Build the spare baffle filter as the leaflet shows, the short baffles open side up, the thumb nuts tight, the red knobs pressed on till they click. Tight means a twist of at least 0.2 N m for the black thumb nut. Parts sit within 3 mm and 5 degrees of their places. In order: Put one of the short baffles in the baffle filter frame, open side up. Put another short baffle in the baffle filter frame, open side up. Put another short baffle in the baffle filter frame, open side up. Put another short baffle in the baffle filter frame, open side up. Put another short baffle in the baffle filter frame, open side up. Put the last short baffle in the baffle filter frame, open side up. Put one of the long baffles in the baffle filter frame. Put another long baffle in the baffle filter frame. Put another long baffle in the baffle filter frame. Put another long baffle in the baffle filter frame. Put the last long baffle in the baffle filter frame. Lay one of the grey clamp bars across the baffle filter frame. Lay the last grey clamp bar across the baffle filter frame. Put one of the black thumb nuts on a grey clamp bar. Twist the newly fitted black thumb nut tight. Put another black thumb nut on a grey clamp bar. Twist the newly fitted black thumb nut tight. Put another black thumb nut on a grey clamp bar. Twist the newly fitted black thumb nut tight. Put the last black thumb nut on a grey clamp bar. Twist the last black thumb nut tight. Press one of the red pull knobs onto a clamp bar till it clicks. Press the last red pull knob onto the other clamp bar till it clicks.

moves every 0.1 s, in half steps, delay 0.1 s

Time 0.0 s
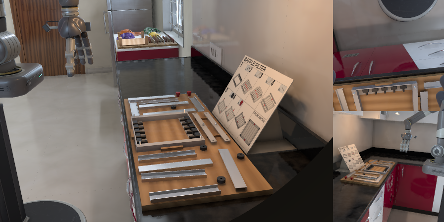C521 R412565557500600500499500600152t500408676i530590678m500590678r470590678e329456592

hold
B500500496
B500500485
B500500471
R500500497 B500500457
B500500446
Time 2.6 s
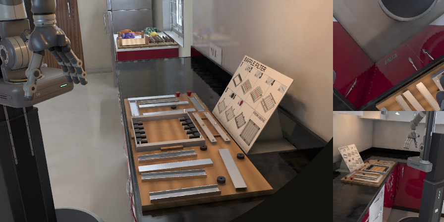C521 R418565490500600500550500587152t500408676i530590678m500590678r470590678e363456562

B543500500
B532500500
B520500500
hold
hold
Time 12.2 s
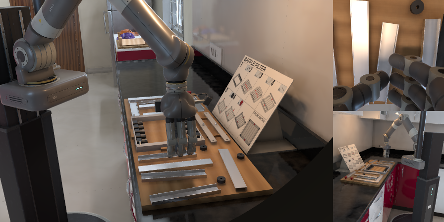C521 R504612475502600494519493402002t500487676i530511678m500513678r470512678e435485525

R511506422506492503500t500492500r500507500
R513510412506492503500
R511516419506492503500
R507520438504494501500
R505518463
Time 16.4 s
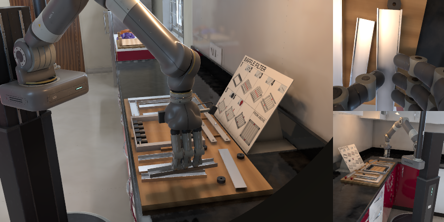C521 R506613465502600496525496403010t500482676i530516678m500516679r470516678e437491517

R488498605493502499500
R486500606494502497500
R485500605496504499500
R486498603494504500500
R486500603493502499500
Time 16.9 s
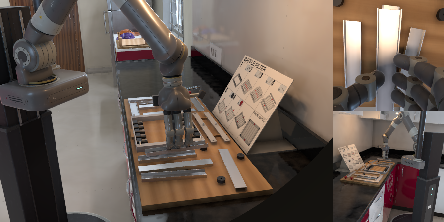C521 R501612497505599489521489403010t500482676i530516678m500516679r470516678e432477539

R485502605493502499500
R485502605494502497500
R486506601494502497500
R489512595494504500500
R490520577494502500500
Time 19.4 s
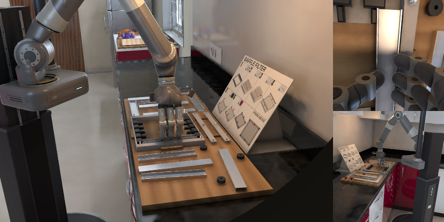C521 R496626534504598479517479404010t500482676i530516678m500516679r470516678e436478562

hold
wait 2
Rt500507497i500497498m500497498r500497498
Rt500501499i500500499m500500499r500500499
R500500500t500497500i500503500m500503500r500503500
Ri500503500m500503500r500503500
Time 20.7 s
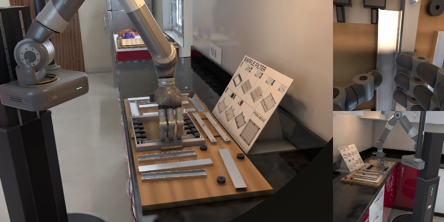C521 R497626534504598479517479404017t500479676i530519678m500519678r470519678e437479562

R500458489501500501500
R500448472504500501500t500498500i500502500m500502500r500502500
R503454439507502501500
R506466408509504503500
R507482387511506503500
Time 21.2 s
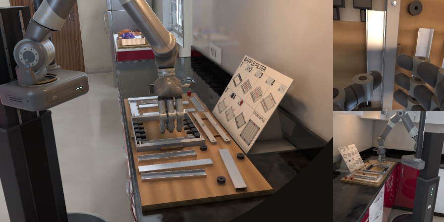C521 R497614525503598483517483403019t500477676i530520678m500520678r470520678e430474553

R508492380513506501500
R506498378513506501500
R505502380513504501500
R505506388510504501500
R505508397508504500500
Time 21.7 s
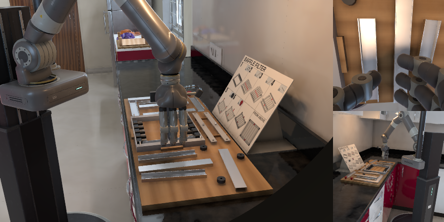C521 R499613493500600494512494401020t500477676i530521678m500521678r470521678e434481532

R504512418508504500500
R502516438506504500500
R502518466
R501516487
R500508500
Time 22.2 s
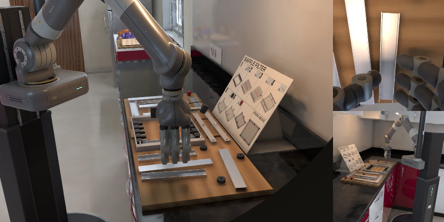C521 R500617476500600500509500400020t500477676i530521678m500521678r470521678e436488521

hold
R500500500
hold
R500504500
R500518500
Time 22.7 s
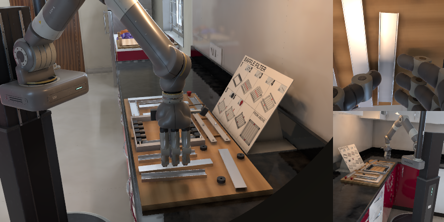C521 R500618475500600499509499400020t500477676i530521678m500521678r470521678e436488522

R500534500
R500542500
R499538499
R497526500501500499500
R500514500
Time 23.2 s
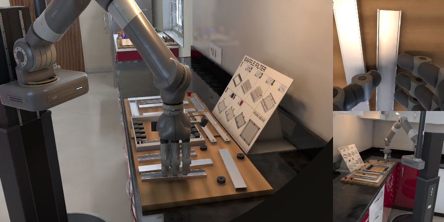C521 R500627475500600500509500400020t500477676i530521678m500521678r470521678e440493519

R500508500500500500500
hold
hold
Rt500505500i500496500m500495500r500496500
Rt500506500i500495500m500494500r500495500
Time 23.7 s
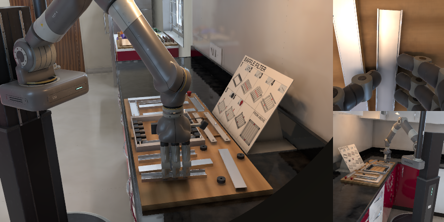C521 R500628475500600500509500400019t500478676i530520678m500520678r470520678e440493519

Ri500495500r500495500
Rt500506500i500495500m500494500r500495500
Rt500506500i500495500m500498500r500495500
Rt500502500i500499500r500499500
Rt500505498i500498499m500497499r500498499
Rt500509496i500496498m500495498r500496498
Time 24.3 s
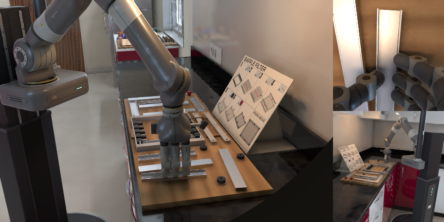C521 R500628475500600500509500400010t500482677i530516679m500516679r470516679e440493519

Rt500511494i500494497m500493497r500495497
Rt500511495
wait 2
R500492500
R500480500
R499460504
R497446514
R498442540500498500500
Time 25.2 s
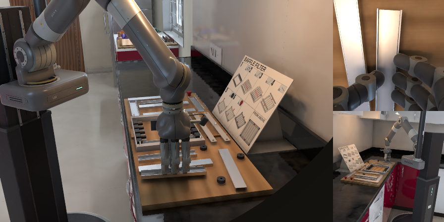C521 R500624476500600500509500400010t500482676i530516678m500515679r470516678e438491520

R497448567
R494464586501496499500
R493480596501496499500
R493492599501496499500
R495498598
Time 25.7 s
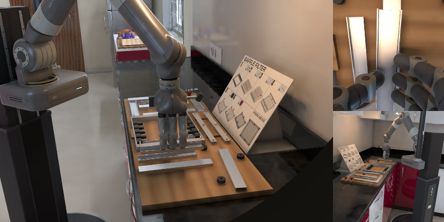C521 R498612497502600500512500401010t500482676i530516678m500515679r470516678e431478534

R493500599501496499500e484478537
R493500599e482480536
R492500598501496499500e486482537
R493502599501496499500e489484540
R496508596501496499500e495490537
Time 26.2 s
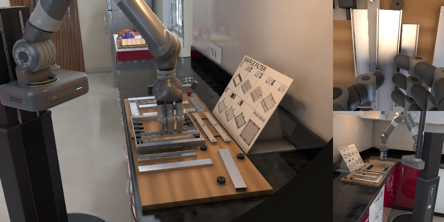C521 R496612524504600501516500401010t500482676i530516678m500515679r470516678e427473545

R494516589501496499500e501496534
R494524569e509502525
R497530547e514508514
R499526524
R499520507
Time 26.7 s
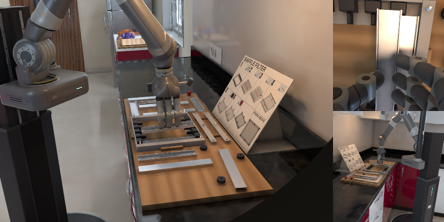C521 R495618544504600501518500402010t500482676i530516678m500515679r470516678e430474551

hold
R499502499
hold
hold
R500506500499498499500
R500512500
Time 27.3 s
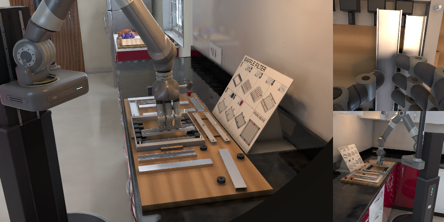C521 R495620544505600501518500402010t500482676i530516678m500515679r470516678e431474551

R499512499
R499510499
R499508499
R497506500500500503500
R499504499499500504500
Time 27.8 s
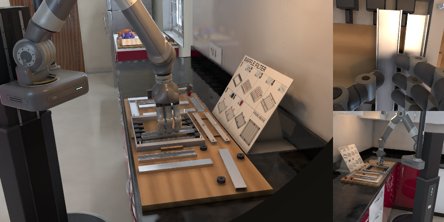C521 R495624544505600501519500402010t500482676i530516678m500515679r470516678e432476551

R501506499499500504500
R501512501499500504500
R503514503500500503500
R503512500500500503500
R500508500
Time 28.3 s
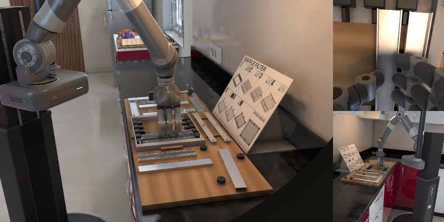C521 R495626544501600500518500402010t500482676i530516678m500515679r470516678e436478551

R500504500
hold
R500500500
hold
Ri500495498
Rt500508497i500497499m500496498r500497499
Rt500502498i500500499m500500499r500501500
Rt500498499i500503500m500503499r500503500
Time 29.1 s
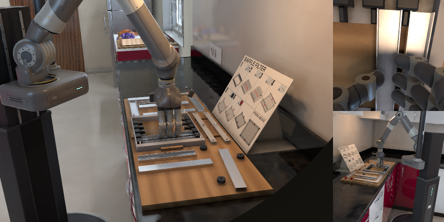C521 R495627544500600500518500402010t500482676i530516678m500516679r470516678e436479551

Rt500497499
Rt500496500i500503500m500503500
R500498500t500498500i500501500
R500490500m500501500
R499478499
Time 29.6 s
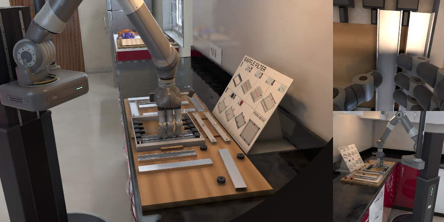C521 R495626544500600500518500402016t500479676i530519678m500519678r470519678e436478552

R500462494
R501450484t500498500i500502500m500502500r500502500
R499448458
R499456429
R500474408
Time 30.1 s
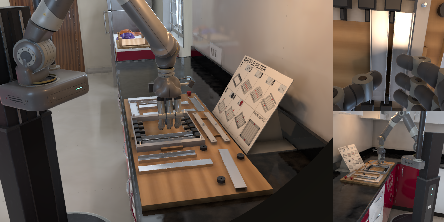C521 R495615537501600500518500402019t500478676i530520678m500520678r470520678e430474550

R501490398
R500502402
R500506411
R500512431
R499518449
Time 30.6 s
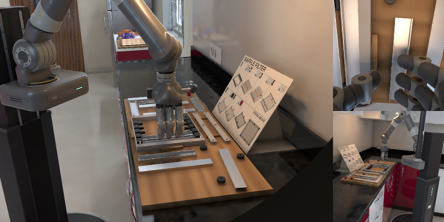C521 R495614512500600500519500402020t500477676i530521678m500521678r470521678e429475540

R501520473
R500516492
R500508500
hold
hold
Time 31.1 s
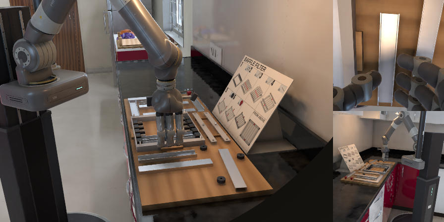C521 R495618507500600500519500402020t500477676i530521678m500521678r470521678e432478536

R491508497
R483518497
R483528497
R490536499
R496534499
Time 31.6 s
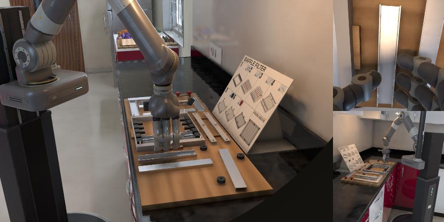C521 R492623506500600500518500402020t500477676i530521678m500521678r470521678e432479535

R499528499
R500518500
R500508500
R500504500
hold
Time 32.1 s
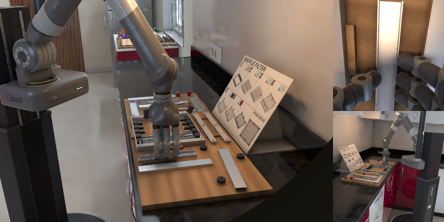C521 R492628506500600500518500402020t500477676i530521678m500521678r470521678e436482533

hold
Rt500504500i500496500m500496500r500496500
Ri500495500m500495500
Rt500504500i500495500r500495500
Rt500504500i500495500m500495500r500495500
Rt500504500i500495500m500495500r500495500
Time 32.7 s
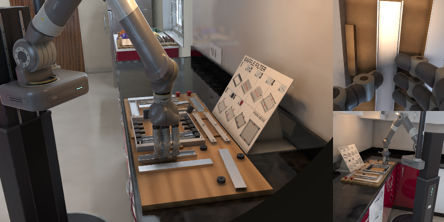C521 R492628506500600500518500402013t500481676i530517678m500517678r470517678e436482533

Rt500499500i500498500m500495500r500495500
Rt500502499m500499499r500499499
Rt500506497i500497498m500498498r500498498
Rt500510496i500496498m500497498r500497498
Rt500511496m500496498r500496498
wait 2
R500490500
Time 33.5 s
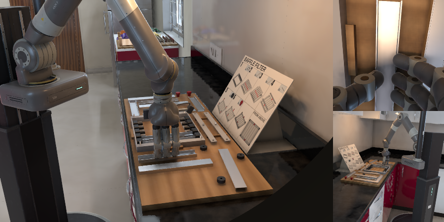C521 R492628506500600500518500402011t500481676i530515678m500515678r470515678e436482533

R500478500
R500460506
R499446516
R501444542
R501450571501500499500
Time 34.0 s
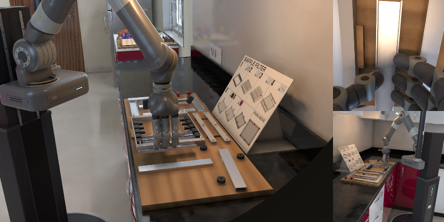C521 R492619508501600500518500402011t500481676i530515678m500515678r470515678e431478536

R501466590500500497500
R502482599
R502494602501500499500
R505500602503500497500
R503508598
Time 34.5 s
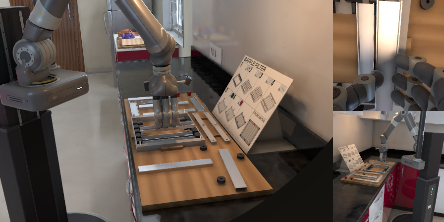C521 R493612534503600500518500402011t500481676i530515678m500515678r470515678e425471548

R500514592501498499500
R503524572500498497500
R501530548
R499528524501500499500
R500520508
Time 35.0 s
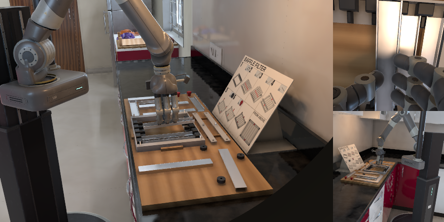C521 R493619554505600500519499402011t500481676i530515678m500515678r470515678e428472557

hold
R500502500
hold
hold
R489506497
R480512497
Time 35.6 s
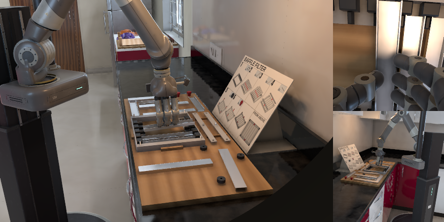C521 R493620554505600501519500402011t500481676i530515678m500515678r470515678e429473557

R484512499
R493510499
R499508499
R497506500500500503500
R497504500500500506500
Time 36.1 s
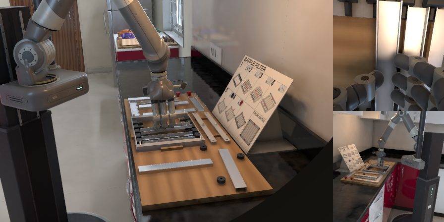C521 R490623554505600501519500402011t500481676i530515678m500515678r470515678e430473556

R501506499499500504500
R503512500499500504500
R501514501
R503512500499500501500
R503508500
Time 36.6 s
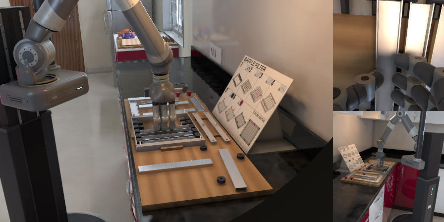C521 R490626554501600500519500402011t500481676i530515678m500515678r470514678e433476557

hold
R500502500500500500500
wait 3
Rt500506498i500496499m500496499r500502501
Rt500501499i500500499m500500499r500505501
Rt500497500i500503499m500502500r500508502
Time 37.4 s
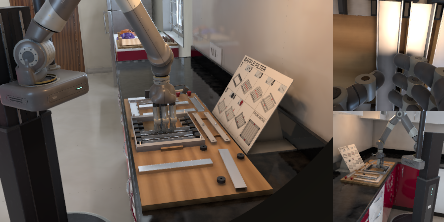C521 R490627554501600500518500402011t500482676i530516679m500516678r470511676e434477558

Rm500503500
Ri500503500
R499498499e498498490
R499488499
R500474500
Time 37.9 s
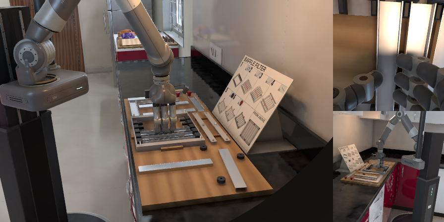C521 R490627554501600500519499402016t500479676i530519678m500519678r470518678e434476557

R496458510500494500500
R489446523501484501500t500498500i500502500m500502500r500502500
R474450550501464501500
R459462577500444500500r500502500
R449478596499432501500
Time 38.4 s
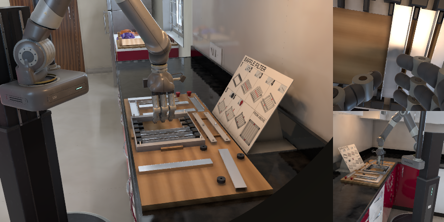C521 R486615562501600500538500407019t500478676i530520678m500520678r470520678e422468559

R445490603499426501500
R444498604500424503500
R444500604501424501500
R444500604501424501500
R445502603500424500500
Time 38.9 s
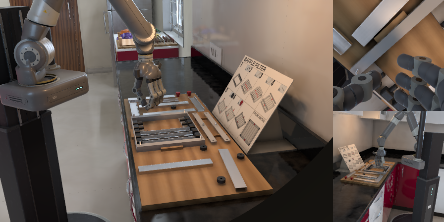C521 R472613587500600500586499449020t500477676i530521678m500521678r470521678e416466564

R448504597500430500500
R453508588501436501500
R464512571501448501500
R474516553501462501500
R483518529501480501500
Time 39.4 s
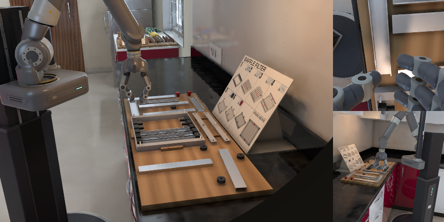C521 R459615612501600499599499510020t500477676i530521678m500521678r470521678e416466571

R493516510501492501500
R499510501
hold
hold
hold
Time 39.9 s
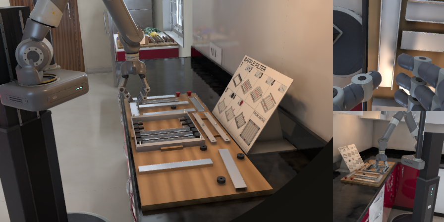C521 R457618616500600500598500520020t500477676i530521678m500521678r470521678e419468574

R499518499500502500500
R497536500500504500500
R497542503500504500500
R499538501
R499526501
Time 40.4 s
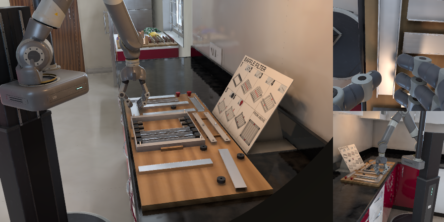C521 R457626617499600500598501518020t500477676i530521678m500521678r470521678e424472578

R500514500
R500508500
hold
hold
Rt500504500i500497501m500496500r500496500
Rt500505500i500496501m500495500r500495500
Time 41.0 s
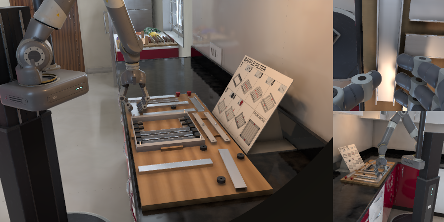C521 R457628617500600500598500518020t500477676i530520678m500521678r470521678e426473579

Ri500496500m500495500r500495500
Rt500505500i500494500m500495500r500495500
Rt500505500i500494500m500495500r500495500
Rt500499500i500495500m500495500r500495500
R499502499t500503499i500498499m500498499r500498499
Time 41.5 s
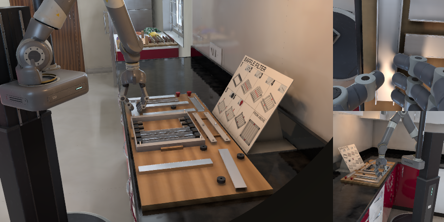C521 R457628617500600500598500518010t500482676i530515679m500515679r470515679e426473579

Rt500507497i500497498m500497498r500497498
Rt500511496i500496498m500496498r500496498
Rt500511496i500495498m500495498r500495498
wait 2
R499492499
R499478499
R503460497500496500500
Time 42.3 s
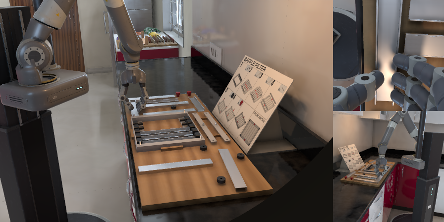C521 R457627617500600500598500518010t500481676i530515679m500515678r470515678e425473578

R511446489500490500500
R528442468500472500500
R546448447501452501500
R558466437501442501500
R561486434501438501500
